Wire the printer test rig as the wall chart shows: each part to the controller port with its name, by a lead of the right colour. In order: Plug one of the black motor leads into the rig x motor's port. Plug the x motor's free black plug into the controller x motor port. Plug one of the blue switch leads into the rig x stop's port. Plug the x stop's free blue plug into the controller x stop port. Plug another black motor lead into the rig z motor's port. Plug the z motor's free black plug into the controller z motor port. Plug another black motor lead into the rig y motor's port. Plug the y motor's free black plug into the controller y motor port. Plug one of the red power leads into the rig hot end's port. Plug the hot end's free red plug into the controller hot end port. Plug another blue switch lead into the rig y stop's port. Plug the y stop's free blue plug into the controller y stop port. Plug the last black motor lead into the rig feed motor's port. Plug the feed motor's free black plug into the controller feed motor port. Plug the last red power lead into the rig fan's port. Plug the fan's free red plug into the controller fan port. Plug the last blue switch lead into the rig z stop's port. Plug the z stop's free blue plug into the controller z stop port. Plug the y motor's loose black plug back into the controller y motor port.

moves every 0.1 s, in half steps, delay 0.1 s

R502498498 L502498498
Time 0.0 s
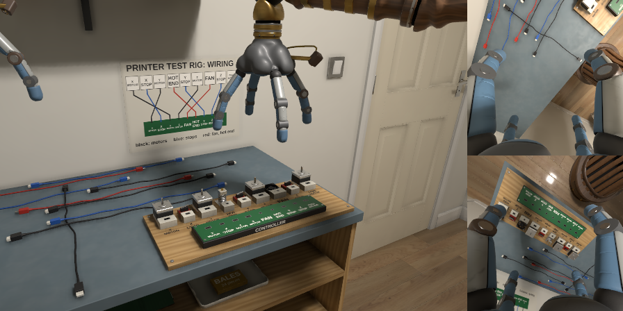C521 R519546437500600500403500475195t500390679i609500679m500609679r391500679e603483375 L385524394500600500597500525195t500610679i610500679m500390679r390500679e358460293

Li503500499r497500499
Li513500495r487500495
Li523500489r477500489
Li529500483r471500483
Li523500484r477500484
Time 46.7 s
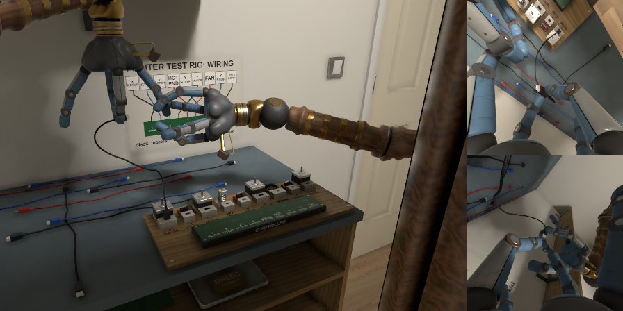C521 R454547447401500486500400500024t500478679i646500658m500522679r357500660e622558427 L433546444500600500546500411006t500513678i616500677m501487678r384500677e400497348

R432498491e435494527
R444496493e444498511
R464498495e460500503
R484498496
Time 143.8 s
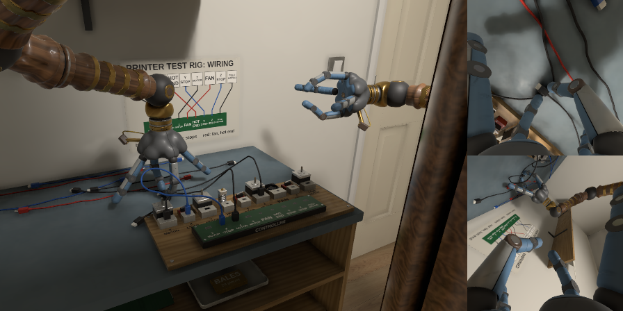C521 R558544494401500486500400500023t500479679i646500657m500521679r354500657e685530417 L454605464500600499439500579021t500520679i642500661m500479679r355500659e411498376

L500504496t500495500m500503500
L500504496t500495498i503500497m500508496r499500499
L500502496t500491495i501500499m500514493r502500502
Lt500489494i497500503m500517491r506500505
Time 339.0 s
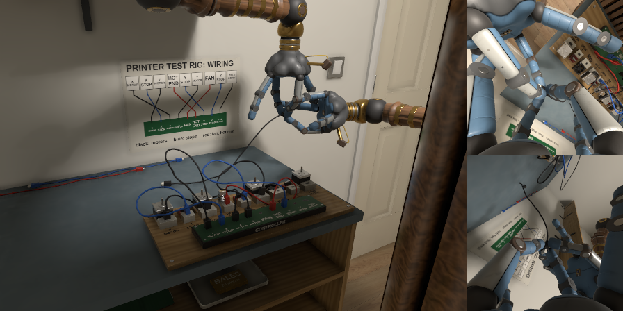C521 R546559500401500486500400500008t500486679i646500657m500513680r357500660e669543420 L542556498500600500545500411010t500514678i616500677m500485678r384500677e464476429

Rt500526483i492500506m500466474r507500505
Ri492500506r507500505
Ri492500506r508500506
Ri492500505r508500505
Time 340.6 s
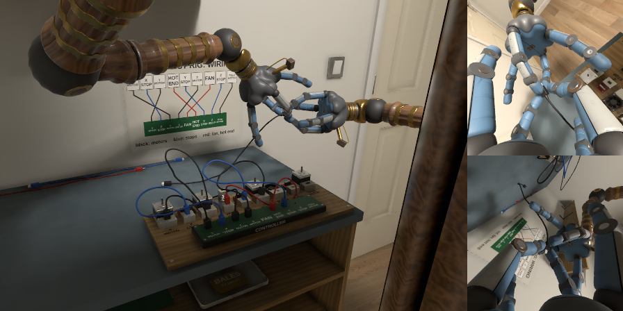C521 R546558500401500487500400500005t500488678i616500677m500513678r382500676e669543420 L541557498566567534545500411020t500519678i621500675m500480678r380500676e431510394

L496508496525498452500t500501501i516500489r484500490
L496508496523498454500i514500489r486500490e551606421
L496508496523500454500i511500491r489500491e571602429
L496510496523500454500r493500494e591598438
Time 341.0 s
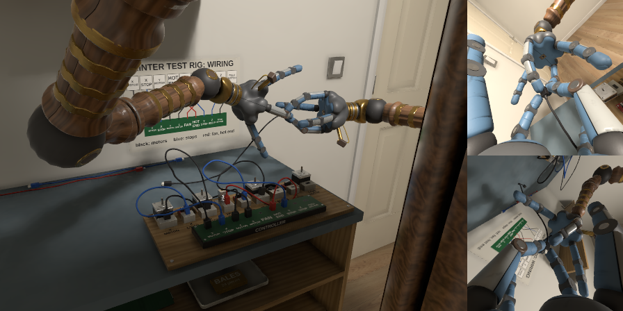C521 R546558500401500486500400500005t500488678i616500677m500513678r382500677e669543420 L541558497585529544546500411022t500521679i642500660m500479679r358500661e441540370

L498508498521498460500i504500497r496500496e589580454
L500506498517498470500e572554473
L500504498510498480500
R498498498
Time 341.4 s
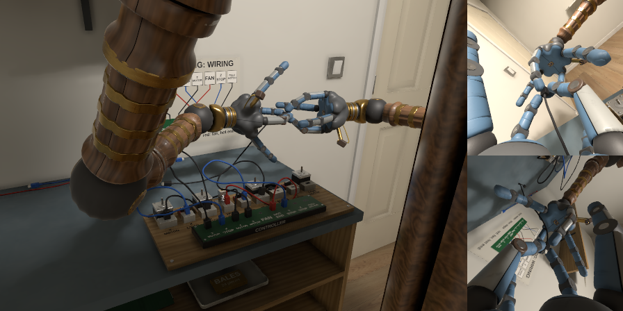C521 R546558500401500486500400500005t500488678i616500677m500513678r382500677e669543420 L541559498588505546547500411022t500521679i646500657m500479679r355500658e454551363

hold
L498496496
Lt500499500m500501500
Lt500495500m500505500
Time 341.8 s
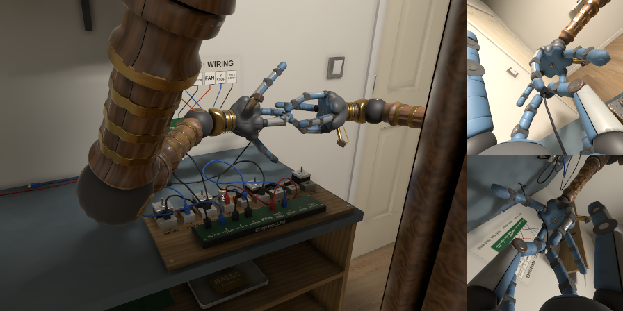C521 R546559500401500486500400500005t500488678i616500677m500513678r382500677e669543421 L541559498588503547547500412022t500521679i646500657m500479679r354500658e457553362

Lt500495500
Lt500494500m500506500
Lt500494500m500506500
Lt500496499m500501499
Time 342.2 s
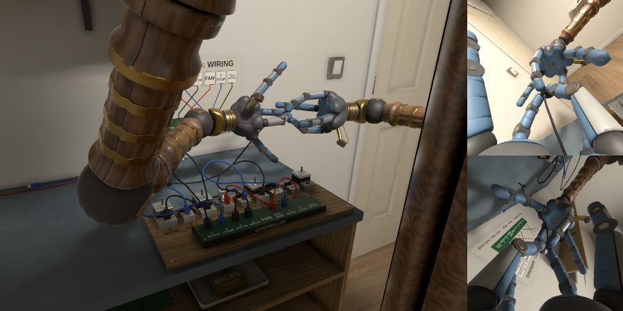C521 R546559500401500486500400500005t500488678i616500677m500513678r382500677e669543421 L541559498588503547547500412012t500515679i646500657m500483680r354500658e457553362

Lt500485491i496500503m500522487r503500503
Lt500472481i493500506m500540471r506500505
Lt500466474i492500506m500550458r508500506
Li492500506r508500506
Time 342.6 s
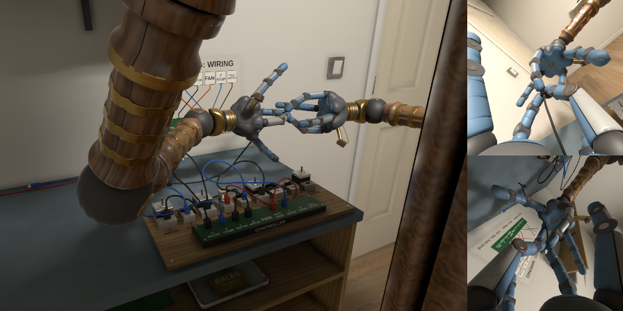C521 R546559500401500486500400500005t500488678i616500677m500513678r382500677e669543421 L541559498588503547547500412008t500512679i640500662m500485679r360500662e457553362

Li492500506m500548459r508500506
Li492500505r508500505
Li492500505r508500505
Rt500523485m499467476r501500500 Li492500505r508500505
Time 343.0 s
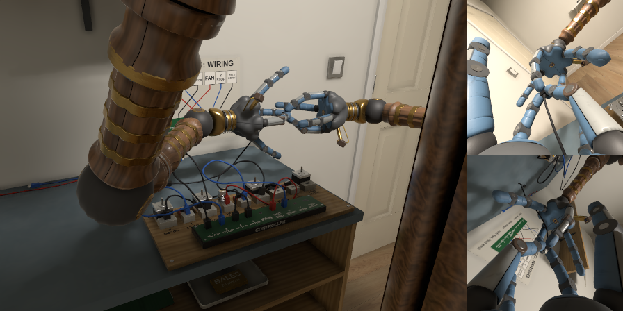C521 R546559500401500486500400500005t500488678i616500677m500513678r382500677e669543421 L541559498588503547547500412007t500512679i630500669m500485679r370500669e457553362

Rt500511494m500483490 Li492500505r508500505
Rt500499500m500499500r499500500 Li492500505r508500504
Rm500501500r499500500 Li491500504r508500504
Rt500499499m500502499 Li493500504r507500504
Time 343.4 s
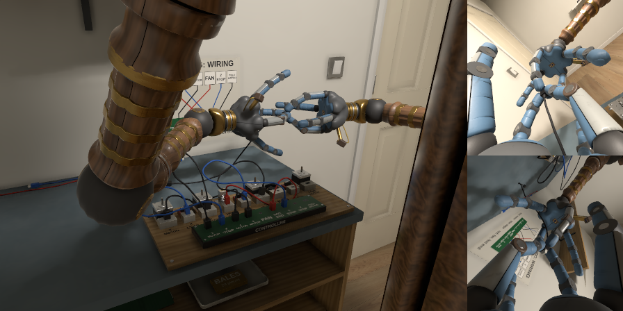C521 R546558500401500486500400500008t500486679i616500677m500514679r382500676e669543421 L541559498588503547547500412007t500512678i622500674m500485679r378500673e457553362

Rt500499499m500502499
Rt500497499m500503499
Rt500492500i513500493m500507500r488500493
Rt500494500i517500490m500506500r480500488
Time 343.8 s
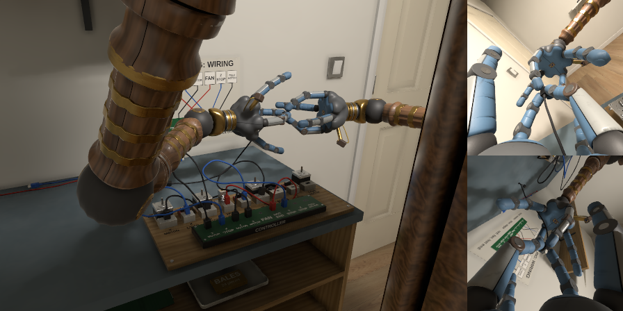C521 R546559500401500486500400500016t500482678i618500676m500518678r380500676e669543421 L541559498588503547547500412007t500512679i617500677m500485679r383500677e457553362

Ri517500490m500504501r480500487
Ri516500489r485500488
R504498498i514500490r495500495
R512498498i510500492
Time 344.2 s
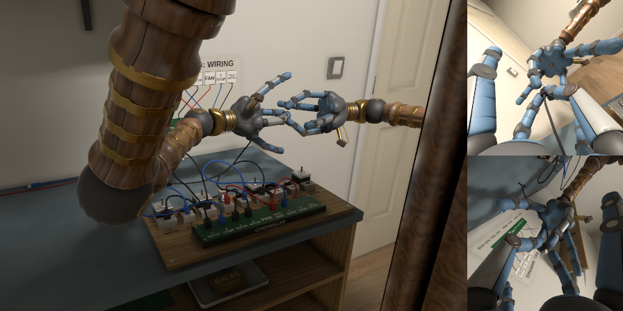C521 R546559500401500486500400500024t500479678i638500665m500522679r362500665e669543421 L541559498588503547547500412007t500512679i617500677m500485679r383500677e457553362

R532498501i505500495
R554498505i502500498r495500496e518490494
R580498507i503500497r494500495e526482494 L502498492502506508500
R602498510i503500497e530480493 L506500486506514518500
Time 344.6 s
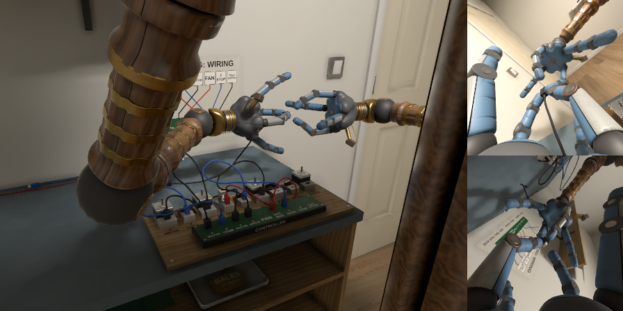C521 R556559502401500487499400500024t500479678i642500661m500522679r363500665e671542419 L541559497588504547547501412007t500512679i617500677m500485679r383500677e457553362

R610488516i505500496r495500496e532476497 L510502478511526534500
R608476520r495500496e534470507 L517504470517538552500
R598458526r495500496e534462517 L517502464521546562500
R585440532i501500499r495500495e532458525 L521502462519548564500
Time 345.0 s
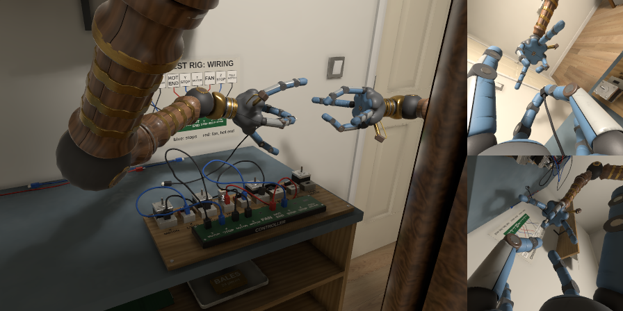C521 R582554507401500487499400500023t500479678i646500657m500522679r358500661e681534417 L545561491591533524516524404007t500512678i617500677m500485679r383500677e443538376

R567440529e524462526 L523502462519546564500
R550454521r496500496e516472522 L525502460521548566500
R528470511e508484516 L527504458521550566500
R510486502r495500496 L527504458521548566500
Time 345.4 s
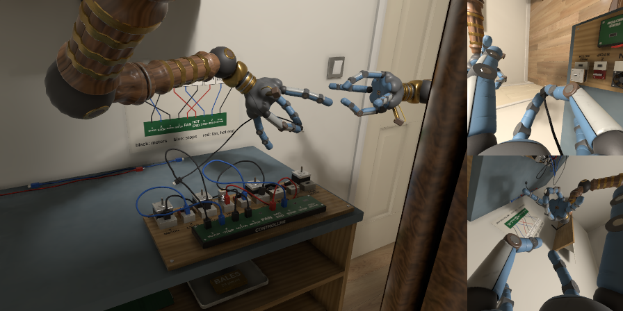C521 R593544512401501487499400500023t500479678i646500657m500522679r358500661e685529420 L549563483573568505473535410007t500512678i617500677m500485679r383500677e437519391

Rr495500496 L527504458521548566500e542380605
R498498496 L529504459521548568500e564382603
Rr499500499 L529508459519546566500e584396596
Rr499500499 L529514459519544562500e600414584
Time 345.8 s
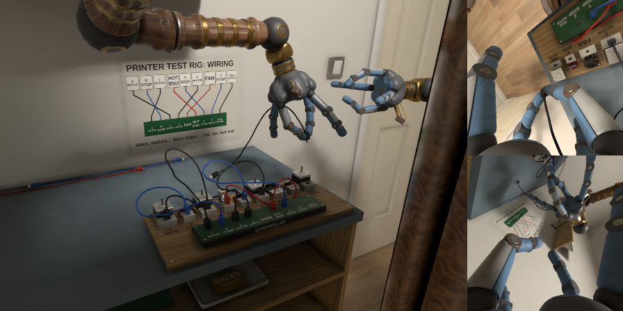C521 R594544513401500486500400500023t500479678i646500657m500522679r355500658e686528421 L554567473525597499424519438007t500512678i617500677m500485679r383500677e449489418

L523532464515536550500e595450560
L514558474509522532500e573492533
L504574484504512516500e548522513
L500576492e532536503
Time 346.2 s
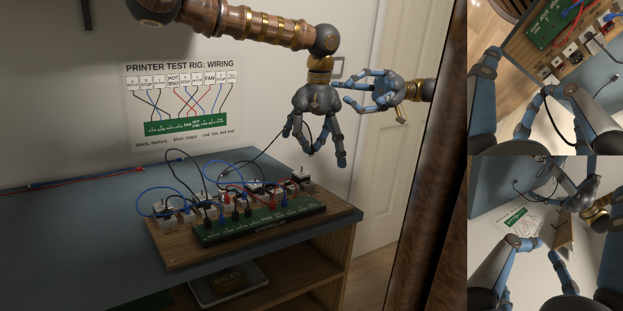C521 R594544513401500486500400500023t500479678i646500657m500522679r355500659e686528421 L557576469499600505411501454007t500512678i617500677m500485679r383500677e462482426

L498564496
L500542496502500500500
L500522496
hold
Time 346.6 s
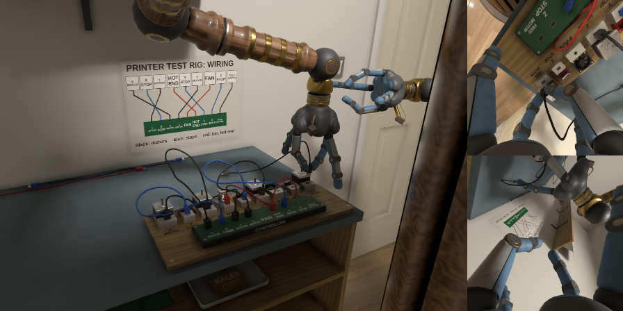C521 R594544513401500486500400500023t500479678i646500657m500522679r355500659e686528421 L557589468498600505411500455007t500512678i617500677m501485679r383500677e466489426

hold
hold
hold
hold
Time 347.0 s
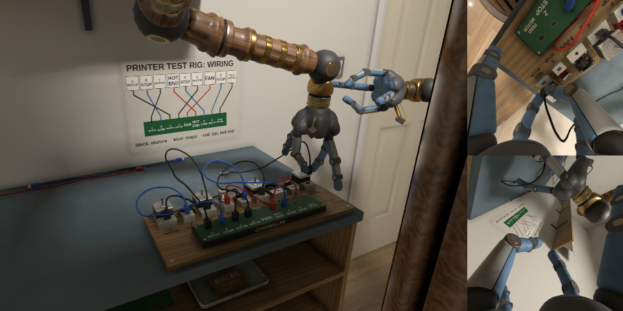C521 R594544513401500486500400500023t500479678i646500657m500522679r355500659e686528421 L557589468498600505411500455007t500512678i617500677m500485679r383500677e466490426

L500510498498500500500
L500520498498500498500
L500520498
L498516498
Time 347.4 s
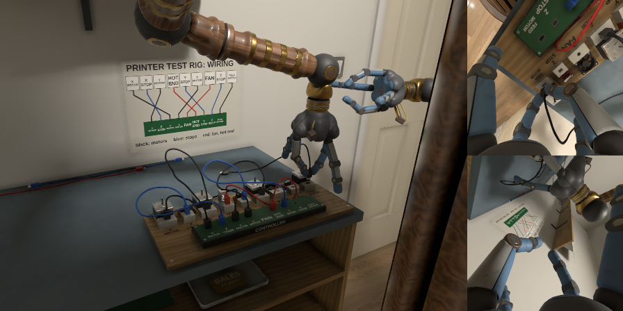C521 R594544513401500486500400500023t500479678i646500657m500522679r355500659e686528421 L557593468499600504411501455007t500512678i617500677m500485679r383500677e466492425

L500514498500500500500
L500510496
L500508496
L498510496
